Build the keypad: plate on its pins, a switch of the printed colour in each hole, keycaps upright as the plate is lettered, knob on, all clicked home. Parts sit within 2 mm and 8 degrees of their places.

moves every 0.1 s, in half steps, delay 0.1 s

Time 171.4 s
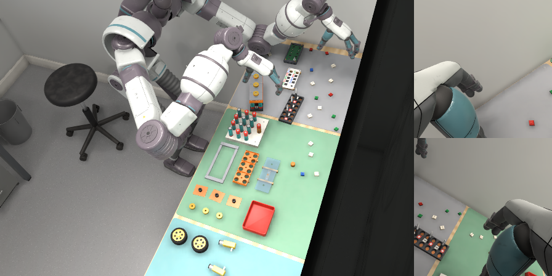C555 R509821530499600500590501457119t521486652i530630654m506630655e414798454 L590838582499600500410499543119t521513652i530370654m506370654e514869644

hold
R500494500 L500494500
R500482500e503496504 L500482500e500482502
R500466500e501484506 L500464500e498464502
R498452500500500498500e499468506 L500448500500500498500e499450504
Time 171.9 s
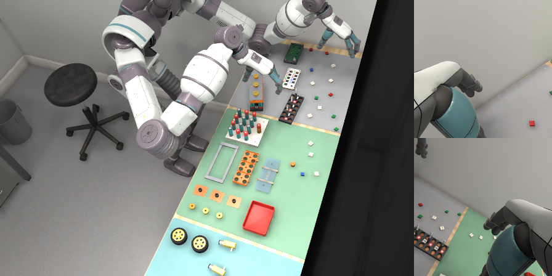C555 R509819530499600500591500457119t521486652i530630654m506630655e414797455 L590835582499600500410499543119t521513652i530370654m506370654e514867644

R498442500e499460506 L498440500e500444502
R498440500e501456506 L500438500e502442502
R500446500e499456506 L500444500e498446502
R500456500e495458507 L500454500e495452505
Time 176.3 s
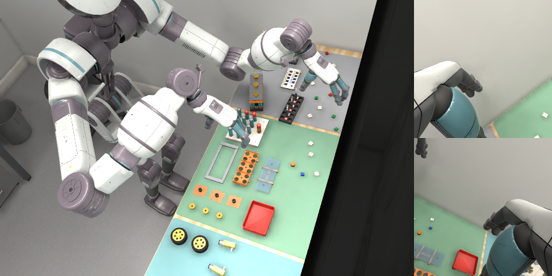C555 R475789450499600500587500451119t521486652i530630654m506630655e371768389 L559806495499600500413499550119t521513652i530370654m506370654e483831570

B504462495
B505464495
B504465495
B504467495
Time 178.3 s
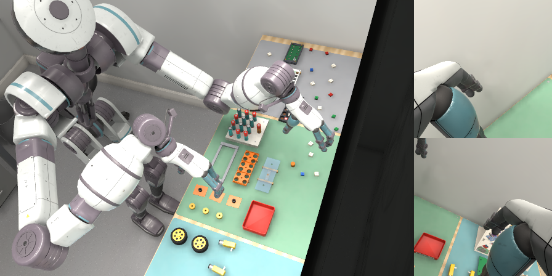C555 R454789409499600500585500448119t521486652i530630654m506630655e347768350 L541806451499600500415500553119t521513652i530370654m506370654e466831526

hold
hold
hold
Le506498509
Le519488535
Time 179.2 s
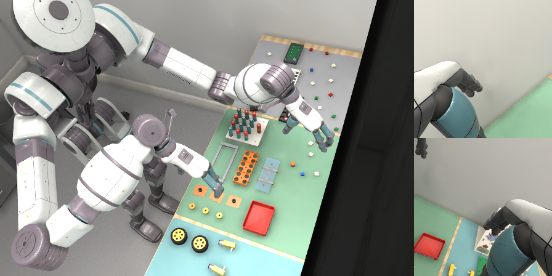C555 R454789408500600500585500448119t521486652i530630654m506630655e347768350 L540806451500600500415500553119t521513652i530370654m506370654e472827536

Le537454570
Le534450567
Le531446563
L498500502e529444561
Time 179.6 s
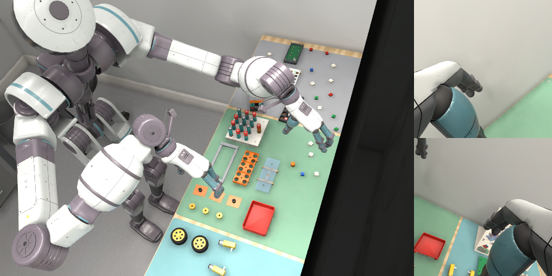C555 R454789408500600500585500448119t521486652i530630654m506630655e347768350 L541806451500600501415500553119t521514652i530370654m506370654e480818550

Le528440558
L500500502498500502500e525438554
Le524434548
Le522434547
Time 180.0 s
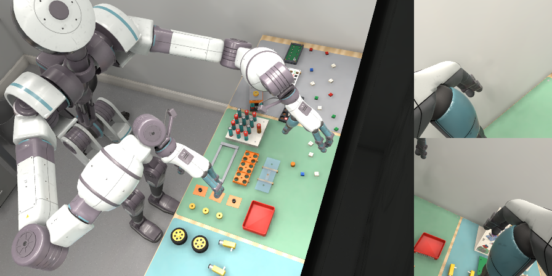C555 R454789408499600500585500448119t521486652i530630654m506630655e347768350 L540806451500600501415500553119t521514652i530370654m506370654e485806561

L500500500e519434543
Le516432540
Le513430536
L500500502e510440529
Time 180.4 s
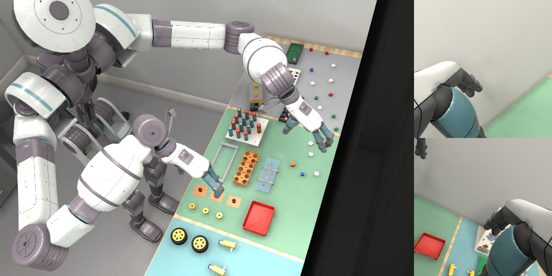C555 R454789408499600500585500448119t521486652i530630654m506630655e347769350 L541806451500600501415499553119t521514652i530370654m506370654e489792570

Le506466517
hold
hold
hold
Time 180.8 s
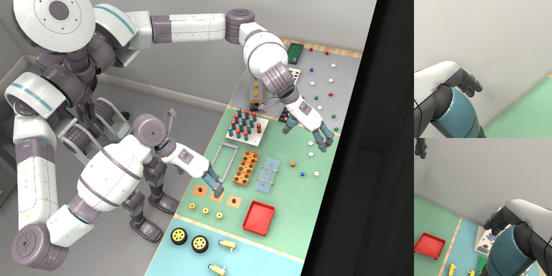C555 R454790409499600500585500448119t521486652i530630654m506630655e347769350 L540806451500600500415500553119t521514652i530370654m506370654e491784574

hold
hold
Li498500500m500512500
Li495500500m500542491
Li493500499m501567464
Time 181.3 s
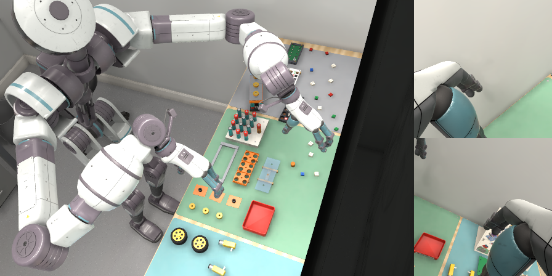C555 R454789408500600500585500448119t521486652i530630654m506630655e347769350 L541806451500600500415500553119t521514652i530370654m506372655e491784574

Li494500499m503559446
Lm501532454
Lm500507476
Lm501502489
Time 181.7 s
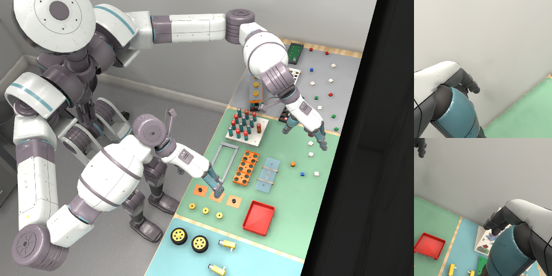C555 R454789408499600500585500448119t521486652i530630654m506630655e347769350 L541806451500600500415500553086t521514652i522371653m508444604e491784574

hold
hold
hold
L499488504t500498500i499509502
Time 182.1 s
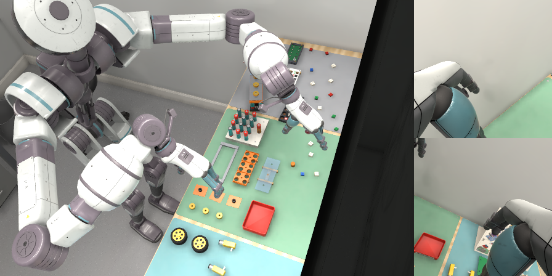C555 R454789408499600500585500448119t521486652i530630654m506630655e347769350 L541806451500600500415500553085t521514652i522371653m509446593e491784574

L501478514t500495501i500512502
L502488542t500492501i500514501
L504512571t500491501i500512500
L507534595500498500500t500490500i500511500
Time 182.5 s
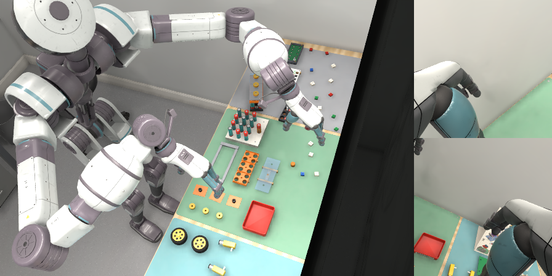C555 R454789408500600500585500448119t521486652i530630654m506630655e347768350 L541803454500600500415500553074t522509653i522383655m509446593e490783577

L507544605t500489500i500510498e469506600
L506548609500496502500t499489500i500510493e464502605
L505548607t499489500i501510487e461500602
L505552605500496502500t500490497i502509484e459502598
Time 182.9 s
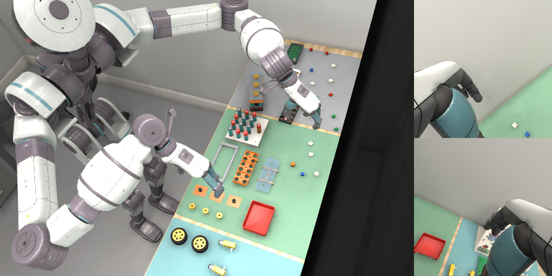C555 R454789409500600500585500448119t521486652i530630654m506630655e347768350 L542811475500600500415500552054t522496653i522398652m509446593e484784596

L505548605500496500500t501489490i502506490e454494597
L505548607500496500500t503489483i502504494
L505550607500496502500t502491483i501503497
L505550607500496502500t501496491
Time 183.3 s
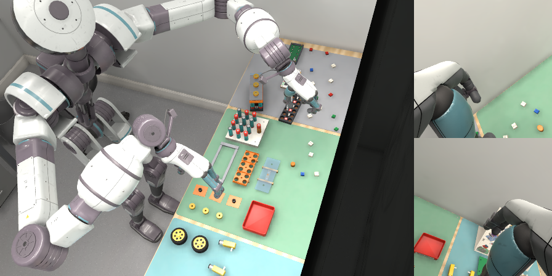C555 R454789408500600500585500448119t521486652i530630654m506630655e347768350 L543822497500600500413500550034t523481644i524407637m509446593e475784616

L507548607500496500500t500496496i500501500
L507548607t500500502i500502500m500500499
L505548607500496500500t500495501i501507498m500500497
L505546607t500500499i499500500m499500500
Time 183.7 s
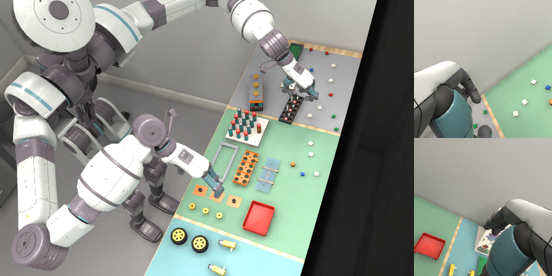C555 R454789408500600500585500448119t521486652i530630654m506630655e347768350 L544832519500600500412500547027t524475635i525410635m509446593e464779633

L505548605500496500500t500499498i500501500m500500501
L507548605i499496501
L507550607500496502500
L507548607500496500500
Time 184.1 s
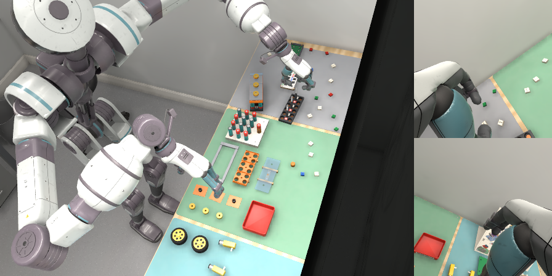C555 R454789408500600500585500448119t521486652i530630654m506630655e347768350 L546842541500600500411500545025t524474634i525412635m509446593e453771645

L505550607500496500500
L505548607500496500500
L507548607500496500500
L507548607500496500500
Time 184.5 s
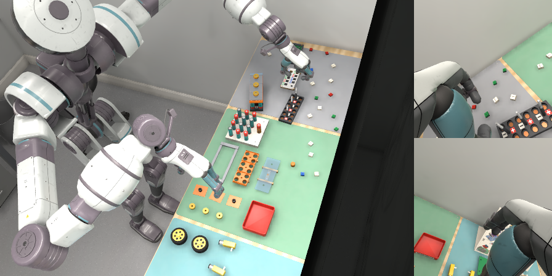C555 R454789408500600500585500448119t521486652i530630654m506630655e347768350 L547852563500600500410500543026t524474634i525410635m509446593e445763653

L507550607500496500500
L505554605500496500500
L507556603500496500500
L507562593
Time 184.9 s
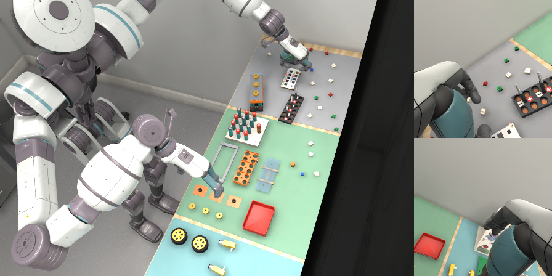C555 R454789408500600500585500448119t521486652i530630654m506630655e347768350 L548863585500600500409500541026t524474634i525410635m509446593e440757656

L506566578500498500500
L504560550
L503546526
L500526508
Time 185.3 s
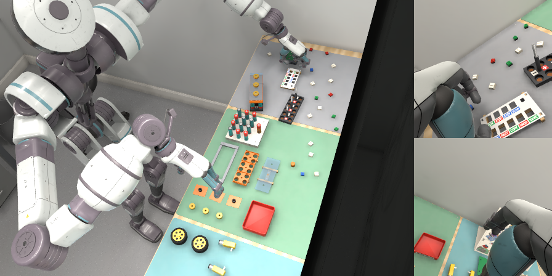C555 R454789409500600500585500448119t521486652i530630654m506630655e347768350 L549876601499600499408500539026t524474634i525410635m509446593e440758656

L498510502
hold
hold
hold
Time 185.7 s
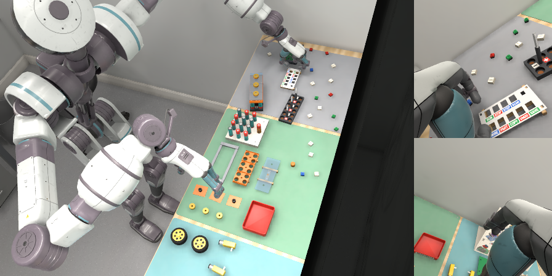C555 R454789408500600500585500448119t521486652i530630654m506630655e347768350 L549879603499600500408500539026t524474634i525410635m509446593e441760655

hold
hold
L502500498
hold
hold
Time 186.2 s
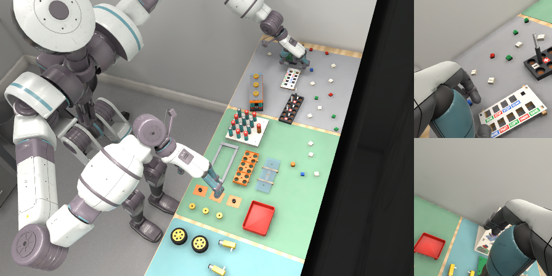C555 R454789408499600500585500448119t521486652i530630654m506630655e347768350 L549879602499600500408500539026t524474634i525410635m509446593e441760655

hold
L496510491
L490522480500500498500
L485534468
L485536468499498496500
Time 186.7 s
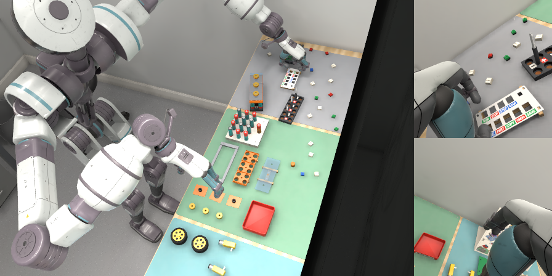C555 R454789408499600500585500448119t521486652i530630654m506630655e347768350 L548881600500600499408500539026t524474634i525410635m509446593e442761655

L489532478
L494526489
hold
L498506500
